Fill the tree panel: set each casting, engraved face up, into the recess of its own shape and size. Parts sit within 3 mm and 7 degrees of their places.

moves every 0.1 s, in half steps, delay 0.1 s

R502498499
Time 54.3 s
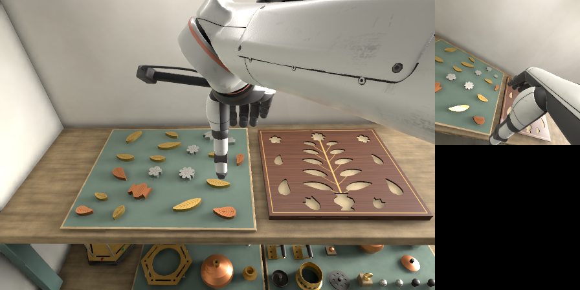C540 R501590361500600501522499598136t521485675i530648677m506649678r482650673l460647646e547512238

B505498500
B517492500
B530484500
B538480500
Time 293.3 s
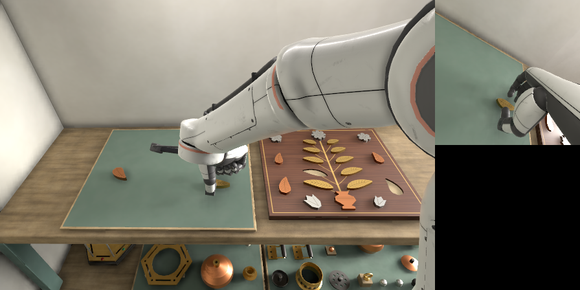C540 R491644382499600500527501596018t524539655i525594656m509562605r486557593l469556584e538516285

R500508500501498502500t500505500i500495500
R499518498
R500514497501500502500i500495500
Rt500502500i500495500
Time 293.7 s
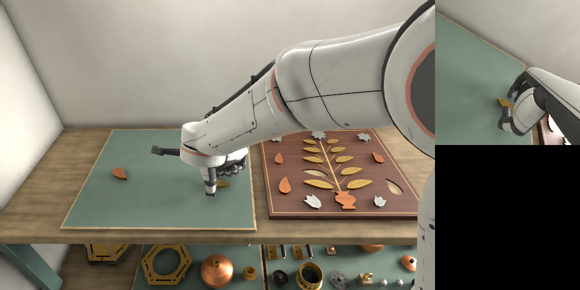C540 R491646382498600500527500596011t524543655i525590656m509562605r486557593l469556584e537517286

Ri501495500
Rt500502500i501495500
Rt500503500i501495500
Rt500504500i500495500
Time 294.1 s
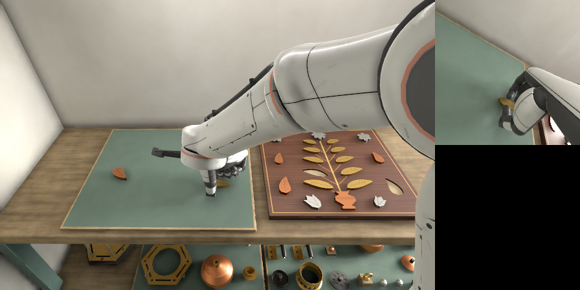C540 R491646382498600501527500596007t524545655i526585657m509562605r486557593l469556584e537517286

Rt500501499i500498499
Rt501503498i501497498m500500498r500500498l501500498
Rt501504497i501496497m500500496r500501496l501500497
Rt501506498i501494498m500500495r500500496l501500496
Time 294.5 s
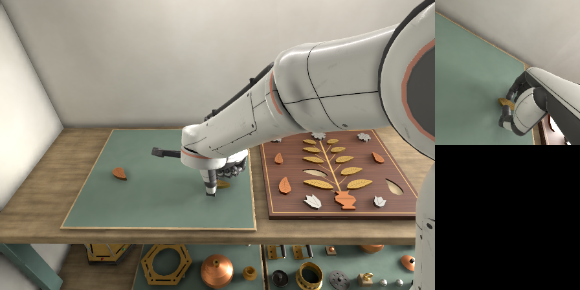C540 R491646382498600501527500596006t524545655i526584657m509562604r486557592l470556583e537517286

R503494500t500507498m500500495r500500496l500500496
R503486500i501493497m500500496r499501496l500501497
R500476500t501508497i501492496m500500496l500501497
R500470500t501509497m500501497r499501497l500501497
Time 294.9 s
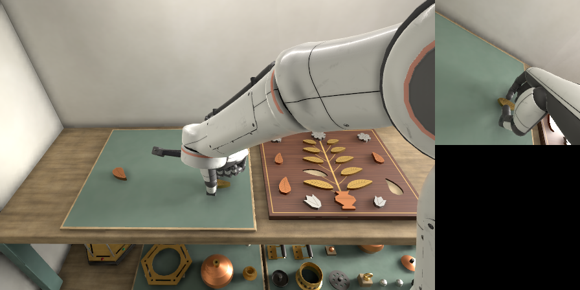C540 R491645382498600501527500596006t524545655i526584657m509562598r486558587l470557579e538516285

R500476500
R502490499t501510495i501491495m500501497r500501497l501501498
hold
Rt501511495i502489495m500500497r500502498l501501498
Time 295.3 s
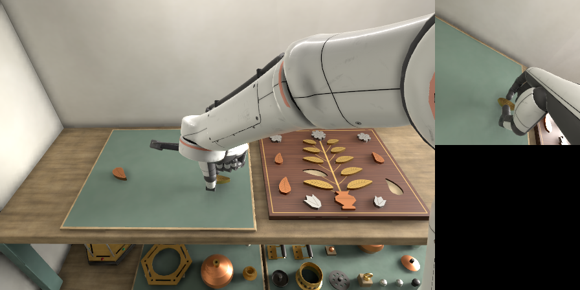C540 R491641383498600501527500596007t524546655i525584657m509563594r486558583l469558576e539515283

R504496499500502500500
R523494500500512500500t501512494i502488494m500500498r500502498l500501498
R545490503500526500500
R568488506500542500500t501513494m500501498r500501498
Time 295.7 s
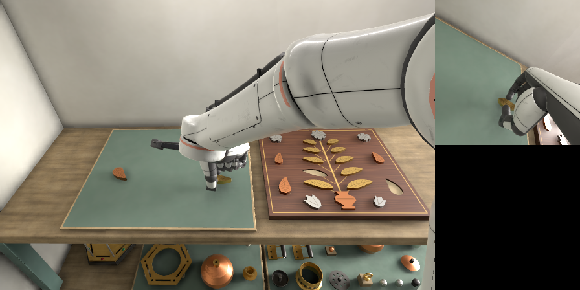C540 R494641383498600501533500594007t524545655i525584657m509563591r486560581l469559574e540515283

R580488509500556500500
R582490508500564500500
R576490507502564499500
R568490506500564497500
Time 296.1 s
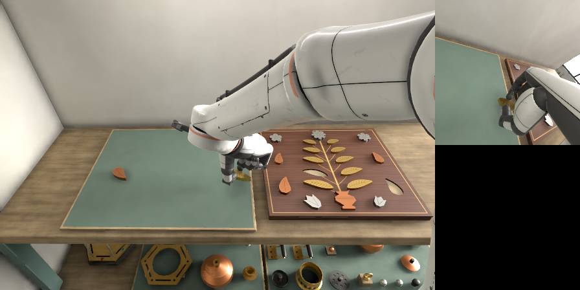C540 R511639384497600502569501573007t524546655i525584657m509564590r486561580l469559573e540516285

R565492506499566498500
R558494506499564498500
R556494505500564497500
R554494504500564497500
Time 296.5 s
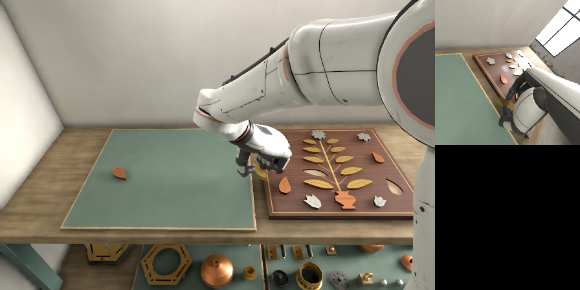C540 R524637386497600503595501532007t524546655i525584658m509564590r486561580l469559573e539519293

R552496505499564498500
R549496505499564498500
R548498503499564498500
R545498503500564500500
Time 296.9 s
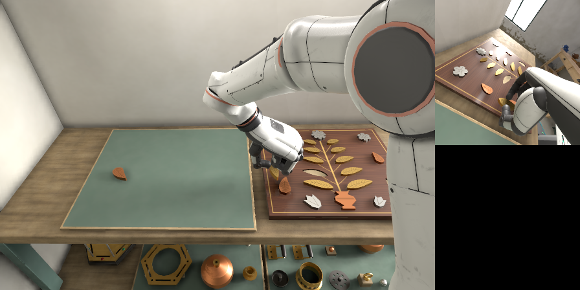C540 R535636387500600504599501484007t524546655i525584658m509564590r486561580l469559573e538523303

R542498503500564500500
R541498504500564500500
R541500504500562500500
R541500504499562498500
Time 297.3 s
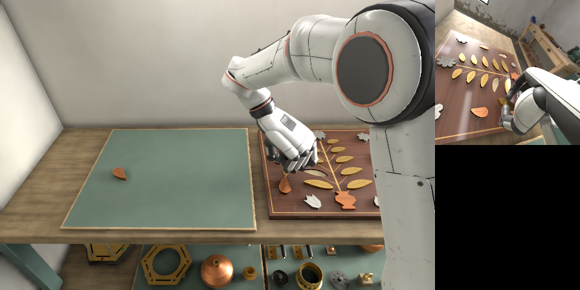C540 R544636388501600504579502439007t524546655i525584658m509564590r486561580l469559573e541529313

R540502502500562500500
R537502502502564499500
R537502502502564499500
R537502502500562500500
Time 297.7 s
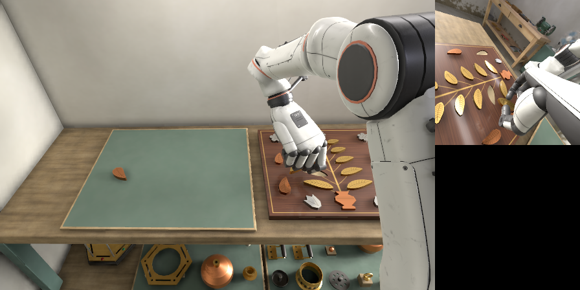C540 R552637389504600503542501409007t524546655i525584658m509564590r486561580l469559573e547534321

R537504502500562500500
R532504503501558502500
R528504501503554500500
R526504500502546499500
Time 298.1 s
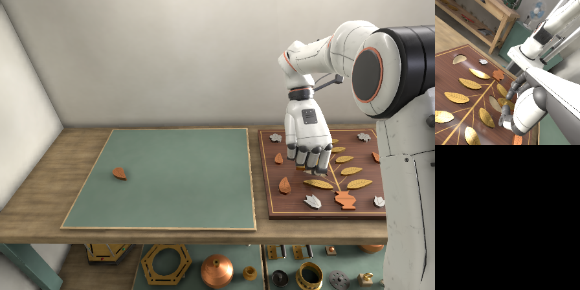C540 R560638390505600501497502400007t524546655i525584658m509564590r486561580l469559573e555538326

R521504501500538500500
R516506501501530502500
R513506497503522500500
R510506497503514500500
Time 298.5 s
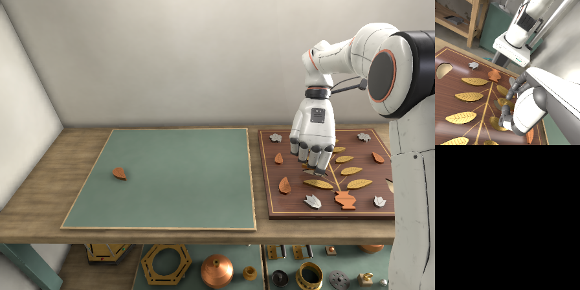C540 R564640390506600500469502405007t524546655i525584658m509564590r486561580l469559573e560539327

R506506498501508502500
R502504499500504500500
hold
hold
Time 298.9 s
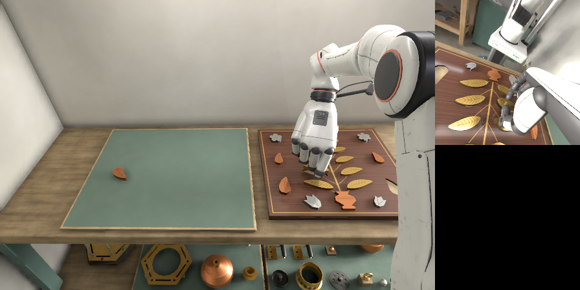C540 R565642390506600500463502407007t524546655i525584658m509564590r486561580l469559573e561540327

hold
hold
R502504499
R502512499
R502514499
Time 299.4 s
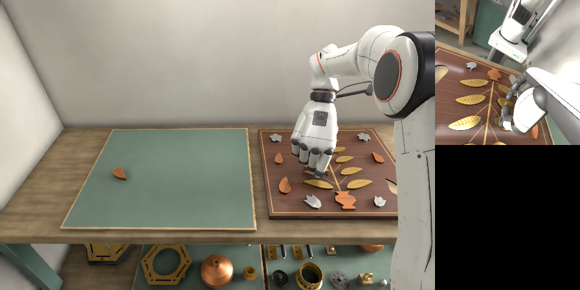C540 R565643390506600500464502407007t524546655i525584658m509564590r486561580l469559573e561540328

R500508497500500500500
R500504497
hold
hold
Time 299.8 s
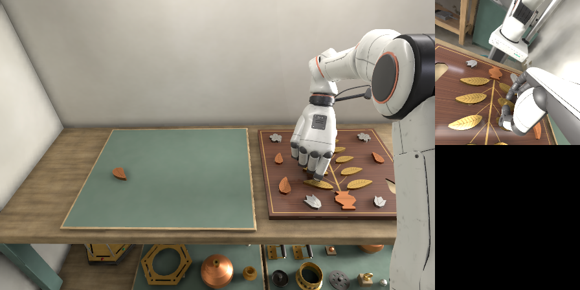C540 R565645390506600500464502407007t524546655i525584658m509564590r486561580l469559573e561541328

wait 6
R500500497t500506498i501494497
Rt499500500i500499500
Rt500499500i500501500
Rt501498500i500502500
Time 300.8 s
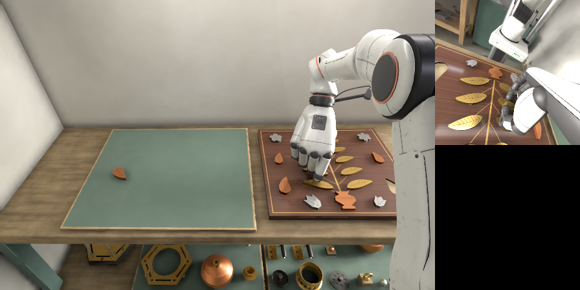C540 R565645390506600500464502407007t524545656i525584658m509564590r486561580l469559573e561541328

R502490499t501497500i500503500
R499480498t500495500i499507500m500499504r500499502l500499502
R486478498500492500500t499491499i498511499m500498509r500498506l500500504
R463482498499482498500t500493500i499510499m500498511r500498505l501497507
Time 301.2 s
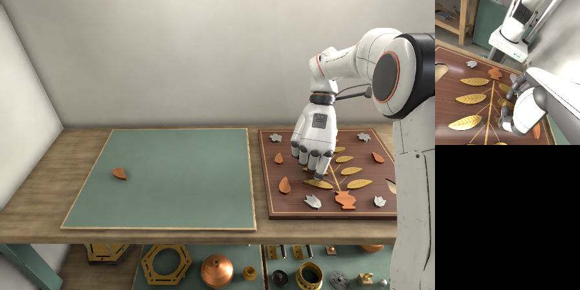C540 R565643390506600500464502407014t524541655i525589657m509563592r486560582l469559574e560540327

R424486500498462497500t500497499m500500509r500496506l500499504
R390486501498446497500m500500506r500497505l501497505
R373488499499438496500m500500504r500498504l501498504
R375488498501436494500r500500503l501498504
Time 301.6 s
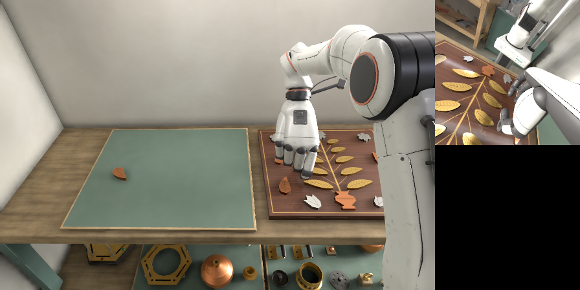C540 R546640391508600501495502400022t524536654i524597657m509562603r486556589l469556581e546540327

R376488500502436496500r500501502l501500503
R377490501500438497500r500501502
R376492500500438497500r500501502
R379494500502440496500
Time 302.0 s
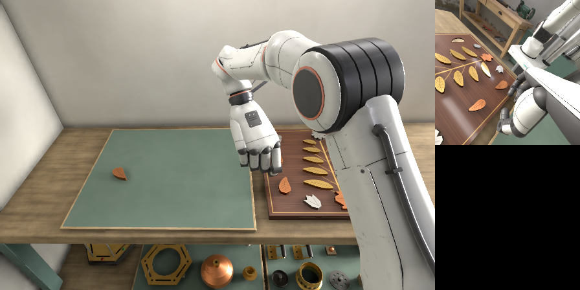C540 R519637391510599506543501410022t524536654i524597657m509562605r486557593l470555585e528543324

R375494498503438498500
R379496500504438499500
R379498500504436499500
R379498500504438499500
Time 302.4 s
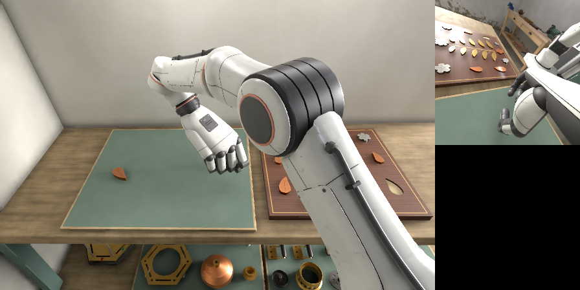C540 R491637392508599512580501440022t524536654i524597657m509562605r486557593l470555585e512547319

R380500501506438501500
R377502501506436501500
R382502500506438501500
R380504501505438504500
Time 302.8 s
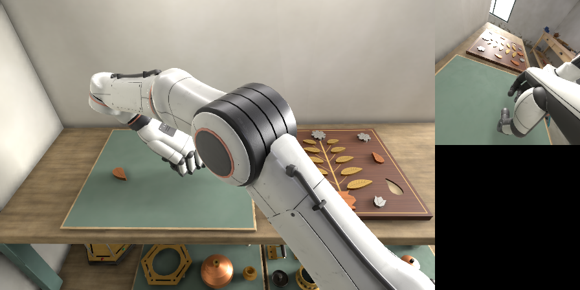C540 R464637393503599516599500483022t524536654i524597657m509562605r486557593l470555585e500553313

R378504503505436504500
R383506502505438504500
R390508504506442505500
R404508506505448506500
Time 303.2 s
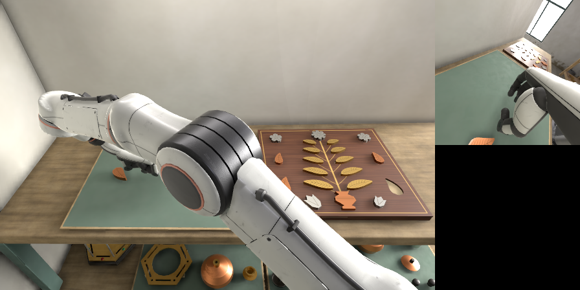C540 R437639393495598518596499529022t524536654i524597657m509562605r486557593l470555585e492558307

R420508504504456505500
R437510503504466505500
R457512503502476506500
R474512502502486506500
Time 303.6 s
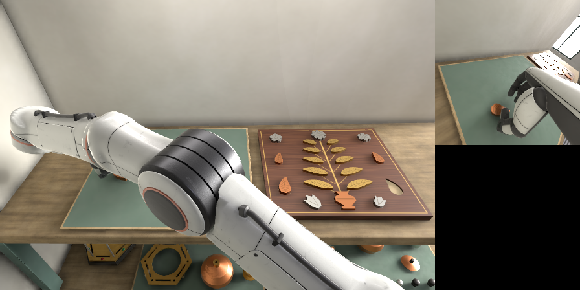C540 R420641394489598517582500557022t524536654i524597657m509562605r486557593l470555585e488561305

R490506503
R500500503501498502500
hold
hold
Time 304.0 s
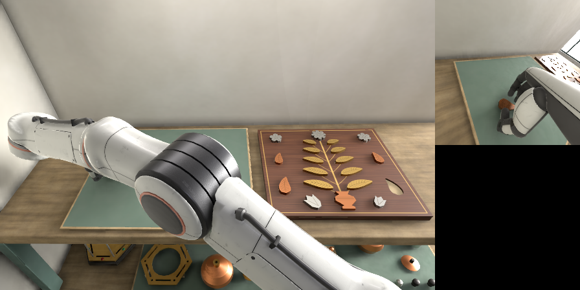C540 R417643394487598517579500561022t524536654i524597657m509562605r486557593l470555585e488561305

hold
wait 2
R503498500
hold
hold
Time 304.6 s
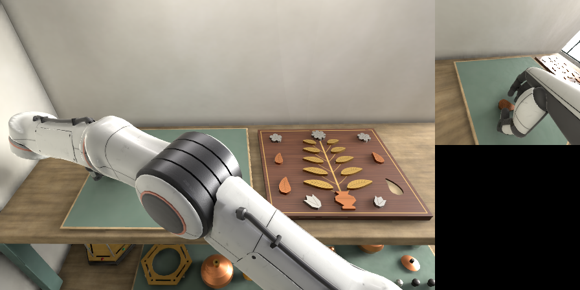C540 R417643395486598517580500561022t524536654i524597657m509562605r486557593l470555585e488561305

hold
R503512498500500503500t500505500i500495500
R502522499
R503516500i500495500
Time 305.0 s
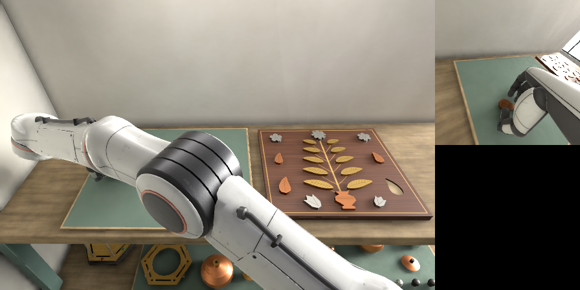C540 R417645395485597517580501561017t524540654i524594657m509562605r486557593l470555585e488561305

R502504499i500495500
Rt500501500i500495500
Rt500502500i501495500
Rt500503500i501495500
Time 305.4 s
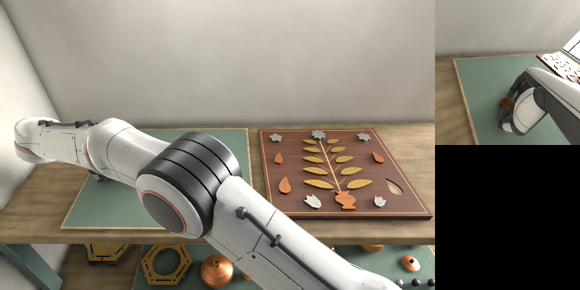C540 R417646395485597517580501561012t524542654i525588657m509562605r486557593l470555585e488561305

Rt500500501i501495500
Rt501503498i501495497m500500499r500500499l500500499
Rt501509496i501491495m500500496r500500496l500500496
Rt502515493i502488493m500500495l501500496
